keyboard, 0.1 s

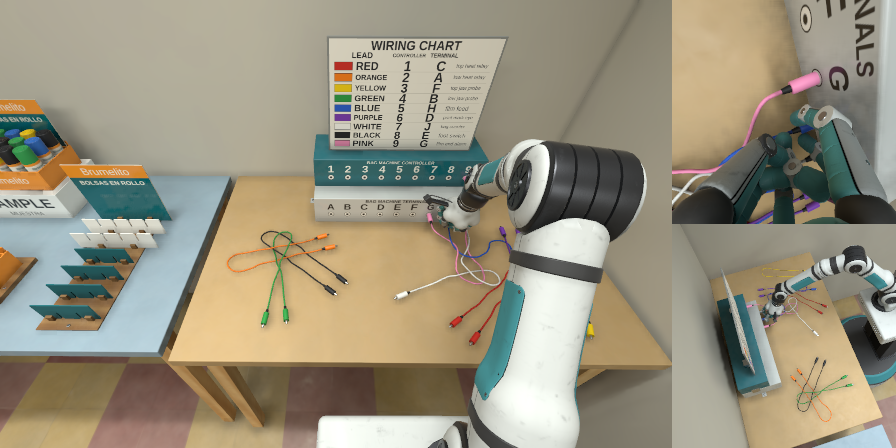R 348 682 666, 0 95 33, 95 -10 29, 23, tips 0 24 108, 25 -9 147, 15 22 147, 4 -7 127, 22 9 81. Base. Head 0 45. Camera 1557, 0 71 71, 100 0 0

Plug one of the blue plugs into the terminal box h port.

> z5 index -3 1 0 middle -2 -3 1
